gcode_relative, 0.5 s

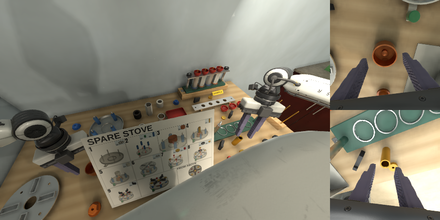R 223 -463 918, -25 18 -95, -60 -80 0, 40. L 386 202 883, -10 -1 -99, 14 -99 -1, 74. Base. Head -24 49. Camera 141 -32 1368, 60 -27 -75, -41 -91 0

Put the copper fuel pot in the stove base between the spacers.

T2 G91 G1 X-0.2 Y0.1 Z-7.2 A-0.2 B-0.4 C0.5 S74.4
